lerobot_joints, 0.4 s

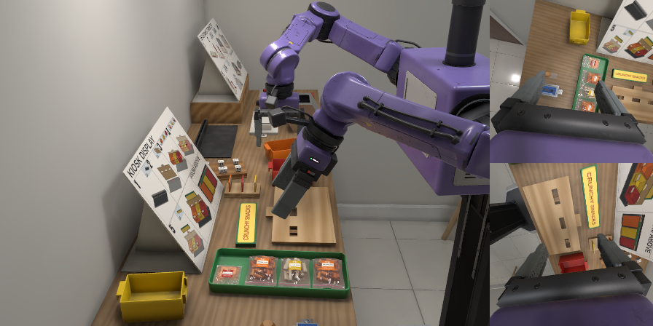R joints 119 36 72 110 81 98 -44, 440 -90 229, 0 0 -100, 99 -11 0, 94. L joints 155 79 43 131 62 88 19, 469 290 284, 50 -4 -86, -9 -100 0, 94. Torso joints 725. Base. Camera 539 1068 725, -1 -90 -43, -100 2 -3
{"right_j1.pos": 118.6, "right_j2.pos": 35.7, "right_j3.pos": 72.0, "right_j4.pos": 110.0, "right_j5.pos": 81.5, "right_j6.pos": 98.2, "right_j7.pos": -44.5, "right_grip.pos": 100, "left_j1.pos": 154.6, "left_j2.pos": 78.6, "left_j3.pos": 43.0, "left_j4.pos": 130.7, "left_j5.pos": 62.1, "left_j6.pos": 88.3, "left_j7.pos": 19.1, "left_grip.pos": 100, "t1.pos": 724.7, "forward.pos": 0.0, "left.pos": 0.0, "turn_left.pos": 0.0}

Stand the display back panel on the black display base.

{"right_j1.pos": 117.6, "right_j2.pos": 35.8, "right_j3.pos": 71.5, "right_j4.pos": 110.4, "right_j5.pos": 81.0, "right_j6.pos": 97.3, "right_j7.pos": -44.0, "right_grip.pos": 80, "left_j1.pos": 154.5, "left_j2.pos": 78.5, "left_j3.pos": 43.0, "left_j4.pos": 130.6, "left_j5.pos": 62.1, "left_j6.pos": 88.3, "left_j7.pos": 19.1, "left_grip.pos": 100, "t1.pos": 724.6, "forward.pos": 0.0, "left.pos": 0.0, "turn_left.pos": 0.0}
